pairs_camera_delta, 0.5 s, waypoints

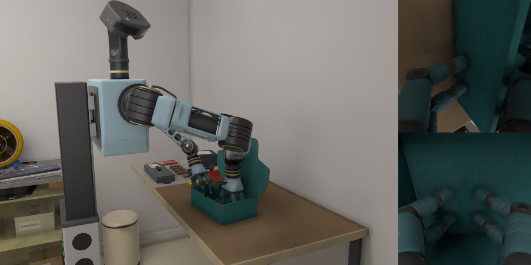R 132 303 1301, 1 99 17, -50 -14 85, 25, tips 19 -22 131, 19 19 130, -19 20 130, -19 -21 131. L 24 269 1429, 30 90 -33, 41 -43 -80, 12, tips 19 25 130, 19 -4 128, -19 -5 127, -19 24 130. Base. Camera 541, -1 -98 -17

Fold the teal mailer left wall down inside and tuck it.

R: position x=-2 y=+8 z=+0 rotation rx=+0.2 ry=-0.2 rz=+0.2 grip=+3 thumb thumb_x=+0 thumb_y=-1 thumb_z=+1 index index_x=+0 index_y=+2 index_z=+0 middle middle_x=+0 middle_y=+1 middle_z=+1 ring ring_x=+0 ring_y=-1 ring_z=+0 | L: position x=+1 y=+22 z=+2 rotation rx=-1.0 ry=+0.3 rz=+0.0 grip=-12 thumb thumb_x=+0 thumb_y=-3 thumb_z=-1 index index_x=+0 index_y=+6 index_z=-2 middle middle_x=+0 middle_y=+3 middle_z=-1 ring ring_x=+0 ring_y=-9 ring_z=-2 | base forward=+0 left=+0 turn_left=+0.0
